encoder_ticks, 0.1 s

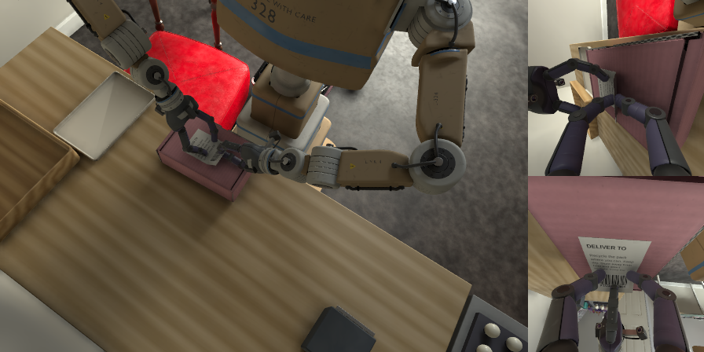R joints 93 35 -113 113 -34 0 -16, 352 -74 92, 3 57 -82, -100 1 -3, 30, tips 0 -23 146, 0 23 147. L joints 78 28 -106 102 -20 5 66, 354 -25 95, -1 -81 -59, 1 59 -81, 0, tips 0 4 144, 0 -6 145. Torso joints 509. Base. Camera 698 216 945, -37 -13 -92, -48 88 6
3105,2443,759,3335,1656,2048,1870,30,0,-23,146,0,23,147,2930,2371,843,3206,1817,2101,2798,0,0,4,144,0,-6,145,509,0,0,2048

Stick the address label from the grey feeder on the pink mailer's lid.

3089,2441,755,3326,1665,2040,1856,30,0,-23,146,0,23,146,2925,2372,844,3206,1822,2097,2797,0,0,-17,131,0,30,119,509,0,0,2048
